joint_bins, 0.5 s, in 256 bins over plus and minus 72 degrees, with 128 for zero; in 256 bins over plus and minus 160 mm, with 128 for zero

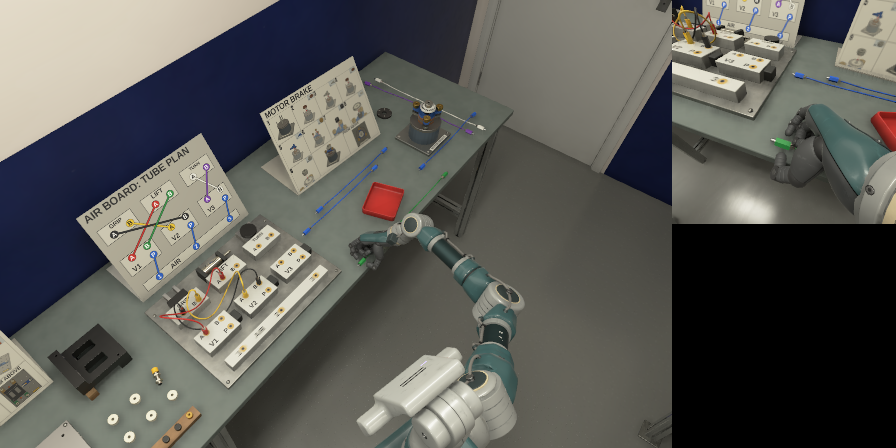R joints 43 54 -40 62 103 -59 -19, 610 -331 817, -13 48 -87, 97 25 0, 17, tips 17 24 106, 17 69 107, 6 44 74, -10 40 66, -22 39 59. Torso joints 655. Base. Camera -30 238 2100, 50 -37 -79, -59 -81 0

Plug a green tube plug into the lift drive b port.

128 127 128 127 128 128 127 31 128 132 128 128 124 128 128 128 128 128 128 128 128 128 128 128 128 128 128
